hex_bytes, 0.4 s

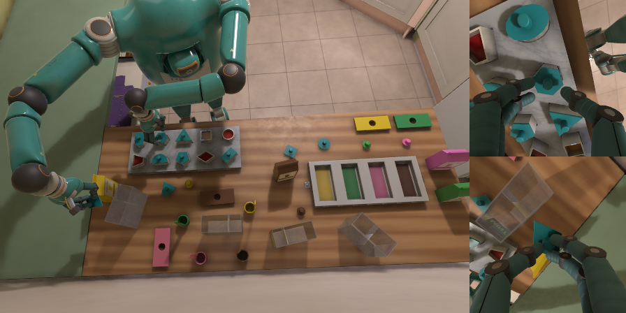R -513 801 170, 1 100 -1, -77 0 -64, 4, tips 0 -14 145, 12 11 147, -12 4 145. L -349 907 444, -3 100 -2, 35 3 94, 35, tips 0 27 145, 12 -26 146, -12 -25 146. Base. Camera 1841, -5 93 35, 100 6 0

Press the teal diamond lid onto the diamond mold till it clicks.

89F38572D8017F76A9FFF80080080080080080080080080077A9B66E78097FA780B50800800800800800800800800800800800800
